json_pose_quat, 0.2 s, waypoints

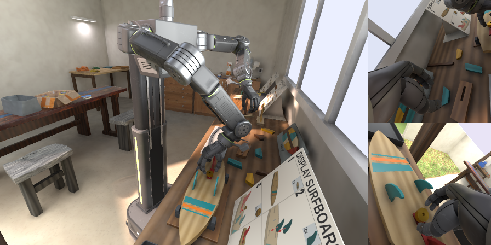R 441 -144 82, 1 1 -100, -64 -76 -1, 35, tips 13 16 105, 20 63 105, 5 63 105, -8 34 56, -18 33 50. L 404 222 230, 0 0 -100, -91 41 0, 30, tips 12 -17 104, 17 -60 105, 3 -61 105, -11 -61 102, -23 -63 92. Base. Camera 737 -643 517, -61 69 -39, 75 66 2
{"right": {"position": [0.441, -0.144, 0.082], "rotation": [0.005, -0.939, 0.343, -0.003], "gripper": 0.035, "thumb": [0.013, 0.016, 0.105], "index": [0.020, 0.063, 0.105], "middle": [0.005, 0.063, 0.105], "ring": [-0.008, 0.034, 0.056], "little": [-0.018, 0.033, 0.050]}, "left": {"position": [0.404, 0.222, 0.230], "rotation": [0.002, 0.544, -0.839, 0.001], "gripper": 0.030, "thumb": [0.012, -0.017, 0.104], "index": [0.017, -0.060, 0.105], "middle": [0.003, -0.061, 0.105], "ring": [-0.011, -0.061, 0.102], "little": [-0.023, -0.063, 0.092]}, "base": [0.000, 0.000, 0.000]}

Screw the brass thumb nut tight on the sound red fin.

{"right": {"position": [0.441, -0.144, 0.080], "rotation": [0.001, -1.000, 0.031, 0.000], "gripper": 0.034, "middle": [0.005, 0.062, 0.105], "ring": [-0.008, 0.033, 0.056]}}
